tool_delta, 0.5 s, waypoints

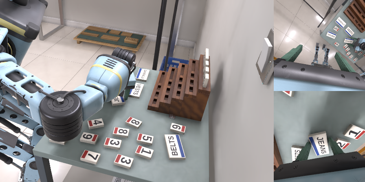R -31 579 768, -7 97 25, -96 0 -28, 61. L -115 210 1113, 0 100 0, 21 0 -98, 110. Base. Camera 594, 5 58 82, 100 -8 0

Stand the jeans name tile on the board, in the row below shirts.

R486501461509503532500 L500500500 B500500500
